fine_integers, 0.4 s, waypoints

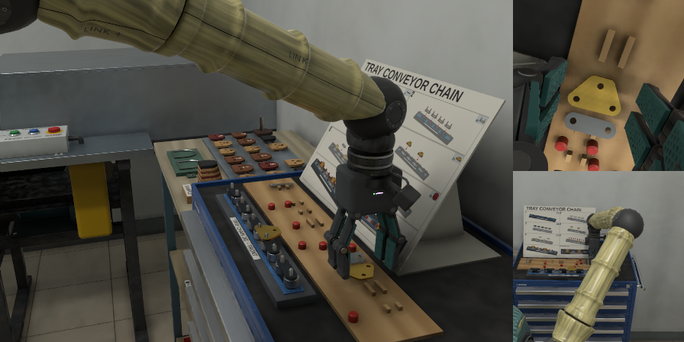R 840 -273 996, 0 0 -100, -99 -15 0, 67. Camera 568 -935 1400, 15 92 -35, 99 -17 -1
83993,-27254,99602,-23758,20522,16,6705

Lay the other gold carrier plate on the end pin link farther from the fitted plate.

84012,-27316,98334,-23758,20526,11,6705
